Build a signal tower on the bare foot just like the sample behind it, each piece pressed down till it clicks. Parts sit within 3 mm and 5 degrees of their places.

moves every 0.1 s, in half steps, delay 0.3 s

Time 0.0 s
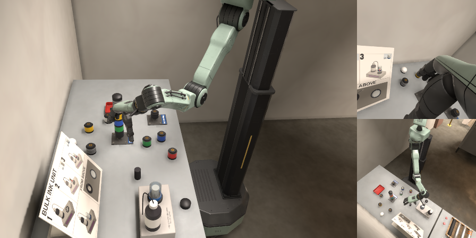C538 R457692474486599499428490568115t519487648i527625649m505626650r484626645e534675522

hold
B497500500
B489500500
B479500500
B469500500
B460500500
B452500500
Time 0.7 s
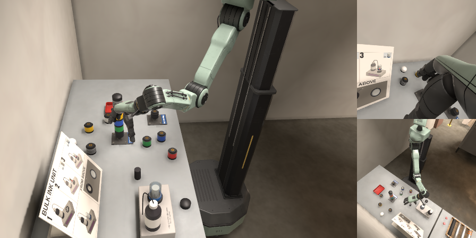C538 R461693474487599499427491568115t519487648i527625649m505626650r484626645e538675522

B447500500
B443500500
B442500500
B442500500
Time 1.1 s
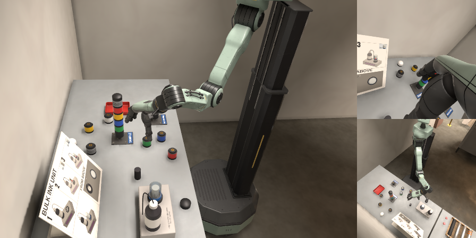C538 R482692477486599499427490568115t519487648i527625649m505626650r484626645e558675525

B445500499
B449500499
B456500500
B463500500
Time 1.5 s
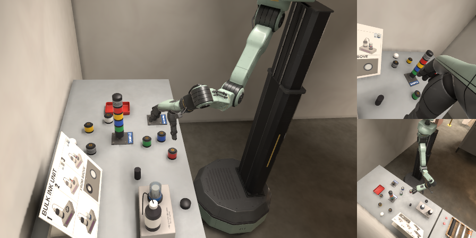C538 R507692482486599499428490568115t519487648i527625649m505626650r484626645e583675529

B472500500
B482500500
hold
hold
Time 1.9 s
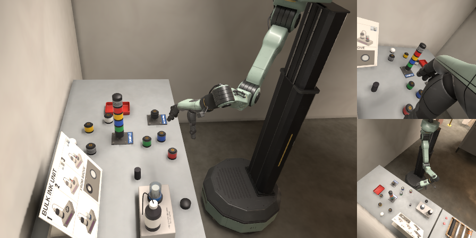C538 R524692484486599499428490568115t519487648i527625649m505626650r484626645e600675532

hold
hold
hold
hold
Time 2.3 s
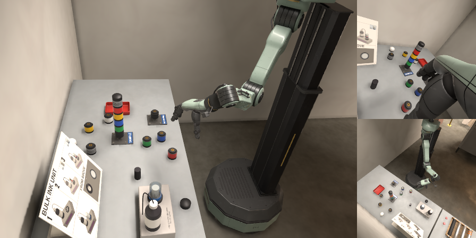C538 R524693484486599499428490568115t519487648i527625649m505626650r484626645e601675532

hold
hold
hold
Ri499500500m500492500r500498500
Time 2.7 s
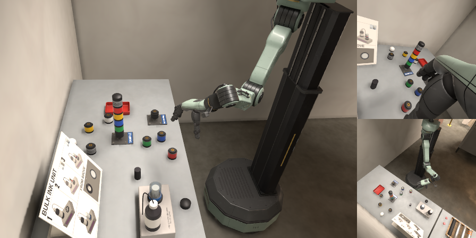C538 R525692484486599499428490568115t519487648i527625649m505626650r484626645e601675532

Ri496500500m500469494r500477500
Ri494500499m501440472r501439484
Ri494500499m502438446r502427449
Rr502450438
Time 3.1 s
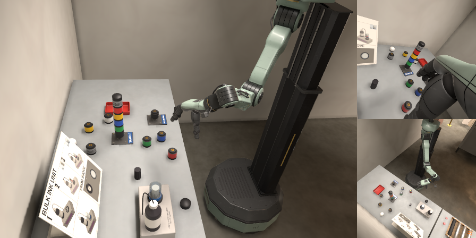C538 R525692484486599499428490568113t519487648i526625649m505615649r484620646e601675532

Rr502482452
Rm501497492r501498484
Rm501499493r501500494
hold
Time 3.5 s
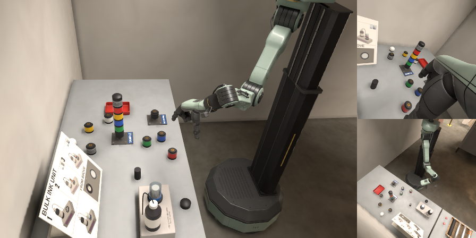C538 R525692484486599499428490568083t519487647i520625648m507553596r486548586e601675532

hold
hold
R489506519490500494500t500502501i499491502
R476512542480500491500t500505501i499488502
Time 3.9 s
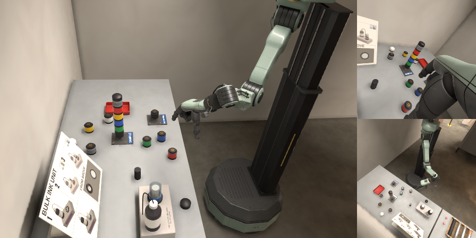C538 R525692484486599499428490568082t519487647i520625648m508552590r487548580e601675532

R466516563480502498500t500509501i500486501
R459522575485502505500t500511501i500488500
R455526582489502512500t500510501i500496500
R454528587488502514500t500507499i500496500
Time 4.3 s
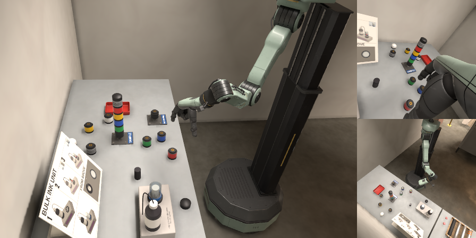C538 R520695492489599489428500569072t520491648i519613650m508552590r487548580e599679539

R453528589488502514500t500505498i500496500
R450528591488504514500t500507499i500496500
R450530591488504514500t500503500i500494500
R452530590488502514500t500515501i501484500m500500497r500500497
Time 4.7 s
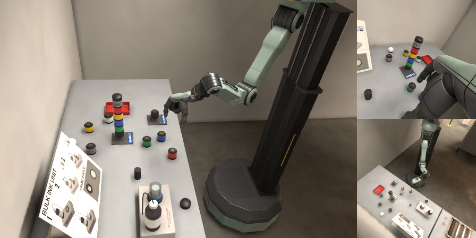C538 R510700510481596480429500570057t520503649i520606650m508552590r487548580e601688555

R453530589488502514500t500502500i500501500m500501500r499500500
R452528588489504515500i500505500m500500501
R456526581489504515500r500500502
R462524570490502513500
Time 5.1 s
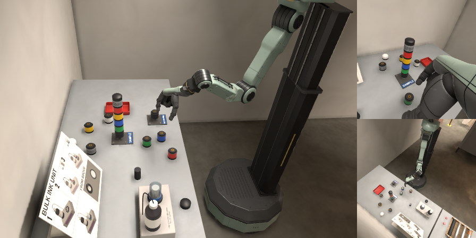C538 R498707529472591471430501571040t520513649i520594650m508552588r487548578e604694568

R472518553492502509500
R480512535496502507500
R491506516
R498502503
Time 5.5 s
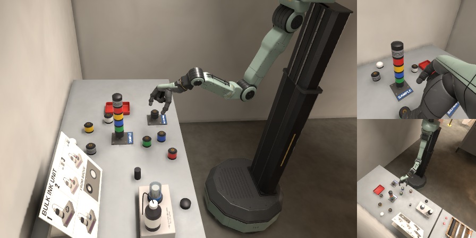C538 R489712545464586464431501572050t520509649i520603650m508552590r487548580e607697577

hold
hold
R500502500
R500512500e500512500
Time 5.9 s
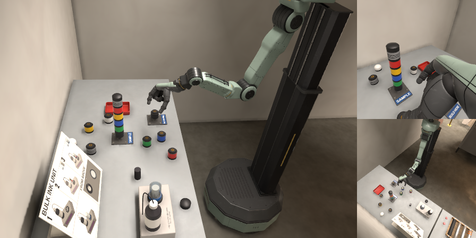C538 R488712547462585464431500573050t520508649i520603650m508552590r487548580e608698578

R500524500e498526499
R500536500e498538499
R498544499e500542500
R500554500e503544502
R500548500e502542501
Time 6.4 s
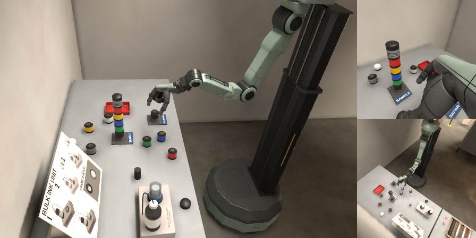C538 R488716547462585464431500573050t520508649i520603650m508552590r487548580e608703578

R500542500e500540500
R500540500e500540500
R502542501e500540500
R502540501e500540500
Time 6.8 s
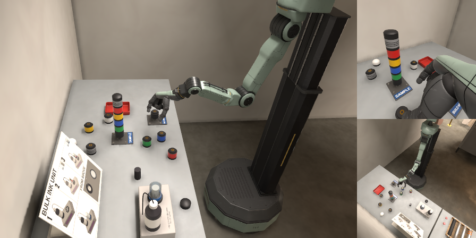C538 R488727547462585464431500573050t520508649i520603650m508552590r487548580e608712578

R500536500e498540499
R500540500e498540499
R500540500e500540500
R500540500e500540500
